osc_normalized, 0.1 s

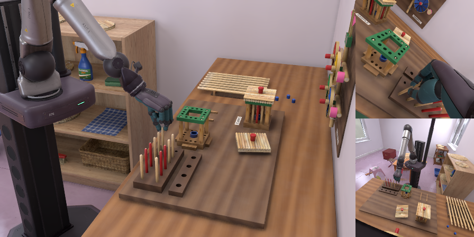R 500 140 123, 8 4 -100, 88 46 9, 0, tips 15 36 125, 16 57 126, 6 43 74, -10 40 66, -22 39 59. Base. Camera 1224 -633 684, -58 68 -45, 76 65 0

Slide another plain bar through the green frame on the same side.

[0.000, 0.000, 0.000, 0.000, 0.000, 0.000, 1.00, 0.006, 0.028, -0.011, 0.007, -0.022, -0.015, 0.000, 0.001, -0.006, 0.000, 0.000, 0.000, 0.000, 0.000, 0.000, 0.000, 0.000, 0.000]
